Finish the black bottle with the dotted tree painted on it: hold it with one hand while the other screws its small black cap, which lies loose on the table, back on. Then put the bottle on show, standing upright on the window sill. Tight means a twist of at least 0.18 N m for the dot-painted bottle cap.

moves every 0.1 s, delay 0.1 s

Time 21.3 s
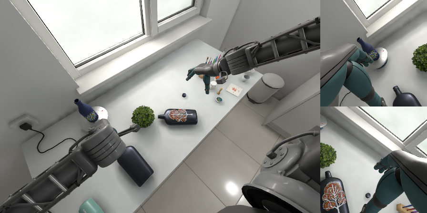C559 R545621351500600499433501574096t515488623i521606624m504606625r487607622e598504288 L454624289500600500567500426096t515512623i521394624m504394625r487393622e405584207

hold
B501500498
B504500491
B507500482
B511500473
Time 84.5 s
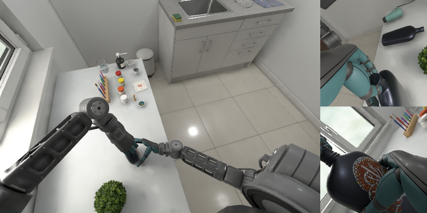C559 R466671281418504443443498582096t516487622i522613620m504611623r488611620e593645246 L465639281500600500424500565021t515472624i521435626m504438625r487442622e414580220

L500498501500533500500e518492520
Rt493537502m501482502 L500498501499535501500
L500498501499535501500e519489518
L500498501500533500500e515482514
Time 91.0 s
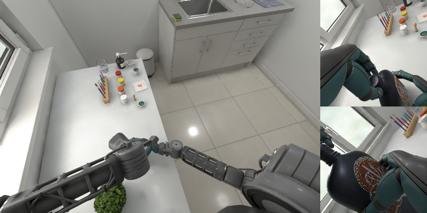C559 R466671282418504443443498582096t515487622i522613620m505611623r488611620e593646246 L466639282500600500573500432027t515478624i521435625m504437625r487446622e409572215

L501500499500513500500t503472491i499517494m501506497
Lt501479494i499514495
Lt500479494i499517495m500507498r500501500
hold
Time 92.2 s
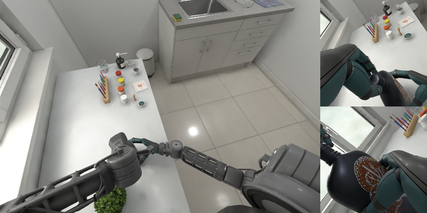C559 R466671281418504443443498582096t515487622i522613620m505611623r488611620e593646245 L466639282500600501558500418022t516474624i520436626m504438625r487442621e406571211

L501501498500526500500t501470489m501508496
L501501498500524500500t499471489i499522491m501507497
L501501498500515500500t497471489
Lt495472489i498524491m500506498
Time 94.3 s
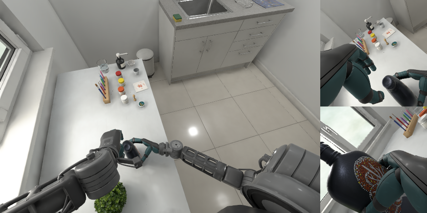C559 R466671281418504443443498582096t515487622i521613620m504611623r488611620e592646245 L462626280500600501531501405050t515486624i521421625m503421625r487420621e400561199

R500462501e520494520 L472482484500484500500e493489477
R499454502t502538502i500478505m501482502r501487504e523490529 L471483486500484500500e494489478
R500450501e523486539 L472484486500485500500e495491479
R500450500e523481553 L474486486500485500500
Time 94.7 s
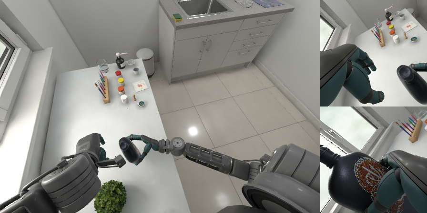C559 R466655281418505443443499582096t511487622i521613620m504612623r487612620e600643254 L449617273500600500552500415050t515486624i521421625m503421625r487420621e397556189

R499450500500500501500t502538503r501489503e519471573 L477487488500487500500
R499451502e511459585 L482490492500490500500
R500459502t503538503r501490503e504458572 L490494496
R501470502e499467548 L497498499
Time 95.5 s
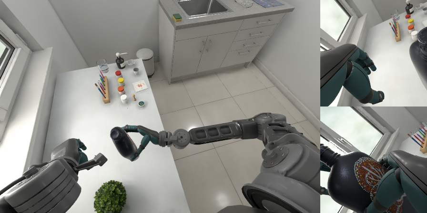C559 R466628281418504443443499582096t513487622i521612620m504611623r487611620e608620297 L440612268500600500566500425050t515486624i521421625m503421625r487420621e395554181

Rt503539503m500483502
hold
L499500501
hold
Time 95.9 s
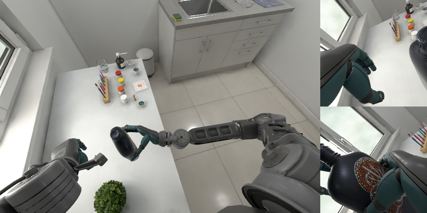C559 R466628281418504443443499582096t514487622i520612620m503611623r487611620e608620297 L440612268500600500566500425050t515486624i521421625m503421625r487420621e395554181

hold
hold
B500500504
B501502514
B502504528
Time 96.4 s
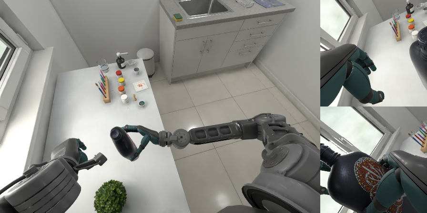C559 R466628281418504443443498582096t514487622i520612620m503611623r487611620e608620296 L440612268500600500566500425050t515486624i521421625m503421625r487420621e395554182

L498500500 B503506543
B504507555
R499499500 B505508564
B506509569
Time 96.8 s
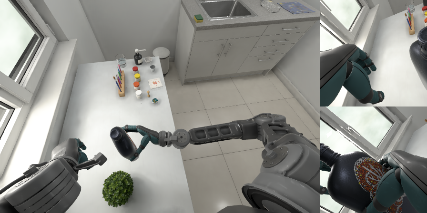C559 R466628281418504443443498582096t514487622i520612620m503611623r487611620e611621295 L440612268500600500566500425050t515486624i521421625m503421625r487420621e395554184

B507509571
B507509569
B507508564
B506506556
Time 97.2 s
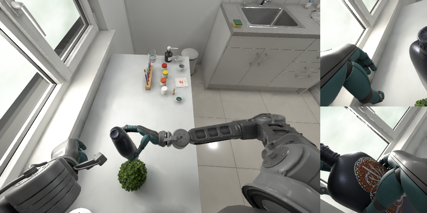C559 R466628281418504443443498582096t514487622i520612620m503611623r487611620e611621295 L440612268500600500566500425050t515486624i521421625m503421625r487420621e396554184

Rr501492502 B505504546
B504503532
B502502517
Rr501489503
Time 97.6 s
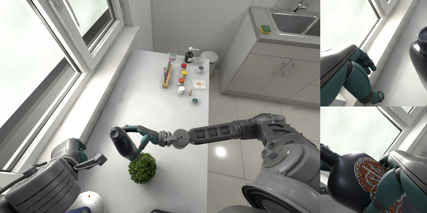C559 R466628281418504443443498582096t514487622i520612620m503611623r487611620e609621296 L440612268500600500566500425050t515486624i521421625m503421625r487420621e395554182

hold
hold
hold
hold
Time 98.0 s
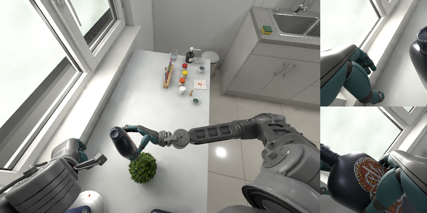C559 R466628281418504443443498582096t514487622i520612620m503611623r487611620e608620297 L440612268500600500566500425050t515486624i521421625m503421625r487420621e395554181

R489499508500504500500
R478498516500509500500
R468497523500512501500
R463497526500514501500
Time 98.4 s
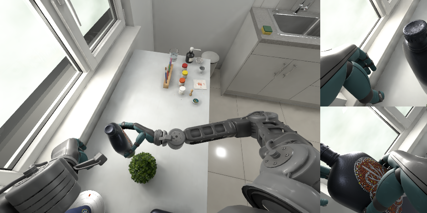C559 R459628286413504450450499587096t514487622i520612620m503611623r487611620e603621300 L440612268500600500566500425050t515486624i521421625m503421625r487420621e395554181

R460498528500515500500
R458497529501516500500
R458497529501516501500
R458497528500516501500
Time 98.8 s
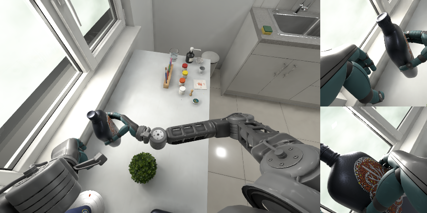C559 R441627299404503471471498596096t514487622i520612620m503611623r487611620e585629302 L440612268500600500566500425050t515486624i521421625m503421625r487420621e395554181

R458497528500516501500
R457496529500516501500
R457496529500516500500
R458496529500516500500
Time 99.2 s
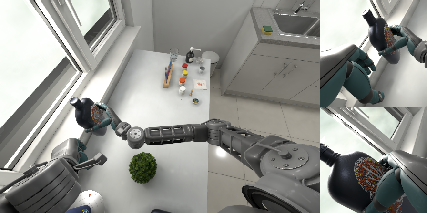C559 R422627312400502494494498600096t514487622i520612620m503611623r487611620e563635297 L440612268500600500566500425050t515486624i521421625m503421625r487420621e395554181

R458497529500516501500
R456497528500515501500
R453498523500511501500
R452501518500507500500e444475489
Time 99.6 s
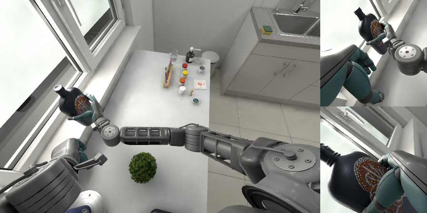C559 R403626325401501516516498599096t514487622i520612620m503611623r487611620e538634291 L440612268500600500566500425050t515486624i521421625m503421625r487420621e395554181

R457507513e451469496
R465511510e459468499
R479514507501501500500t501539502i501478505m502483501r501490503e472476500
R491514504e485485500
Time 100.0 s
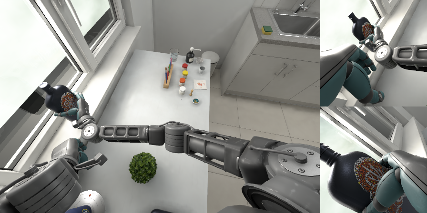C559 R386630330402501521521498598096t514487622i520612620m503611623r487611620e517621288 L440612268500600500566500425050t515486624i521421625m503421625r487420621e395554181

R498513502e493492501
R500509501e497496501
R499505501
R499502500
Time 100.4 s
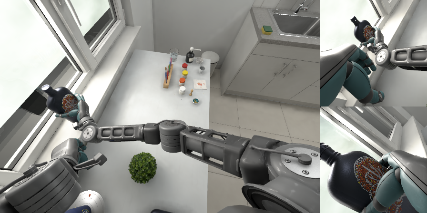C559 R385635331402500521521497598096t516488622i521613619m504612622r487611620e512617288 L440612268500600500566500425050t515486624i521421625m503421625r487420621e395554181

Rt498538502i501476506m501482502r500490503
hold
Rt497529503i500482505m500487502r500493502
Rt499510502i500494502m500496501r500498501
Rt500499499i500501499m500501499r500501499e500498503
Rt500497498i500503498m500503498r500503498
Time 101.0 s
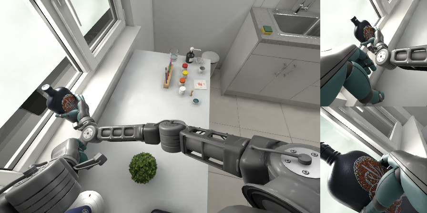C559 R385635331402501521521498598096t517487622i521614619m504612622r487612620e512617288 L440612268500600500566500425050t515486624i521421625m503421625r487420621e395554181

Rt499495497i500504497m500504497r500504497
Rt498485493i500514489m500516487r500516487
Rt501479486i500516487m500514488r501513489
Rt498484488i500511491m500512489r501508493
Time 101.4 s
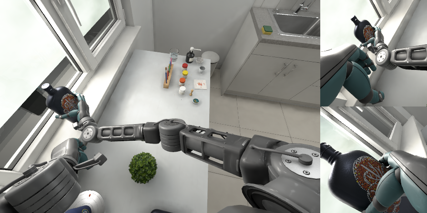C559 R385635330402501521521498598096t516480619i521621614m504620617r487619615e512616288 L440612268500600500566500425050t515486624i521421625m503421625r487420621e395554181

R502499500i500502498m500504496r500506495
R510499498t498498497m500501499e512504510
R520498496e524510517
R530498495r500501499e534515519
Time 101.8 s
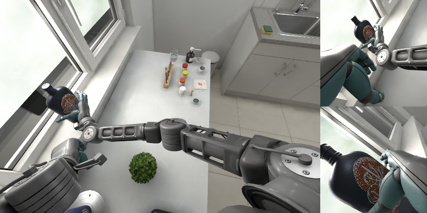C559 R387635330402501521521498598096t515464607i521630606m504631607r488630605e514617290 L440612268500600500566500425050t515486624i521421625m503421625r487420621e395554181

R536498493i500500501e539517519
R537497492
R536497492
R531496493e532513506
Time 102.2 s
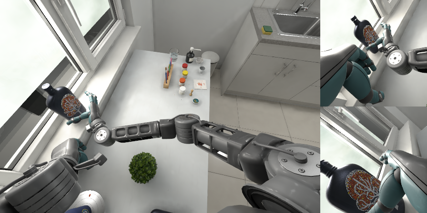C559 R401634327402501521521498598096t515464606i521630607m504630608r488631604e530624298 L440612268500600500566500425050t515486624i521421625m503421625r487420621e395554181

R524497494
R513498497
R504499499
hold
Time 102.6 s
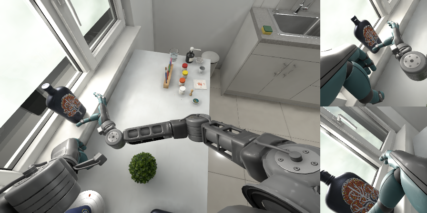C559 R412632325402501521521498598096t515464606i521630607m504630608r488631604e541628300 L440612268500600500566500425050t515486624i521421625m503421625r487420621e395554181

hold
hold
hold
hold
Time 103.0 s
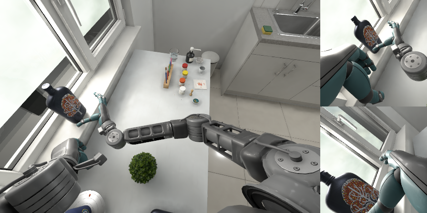C559 R412632325402501521521497598096t515464606i521630607m504630608r488631604e541628300 L440612268500600500566500425050t515486624i521421625m503421625r487420621e395554181

hold
hold
hold
hold
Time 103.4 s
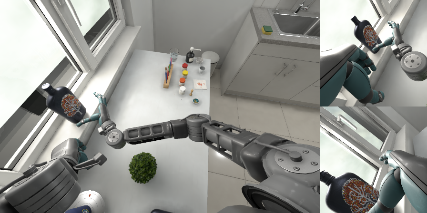C559 R412632325402501521521497598096t515464606i521630607m504630608r488631604e541628300 L440612268500600500566500425050t515486624i521421625m503421625r487420621e395554181

done
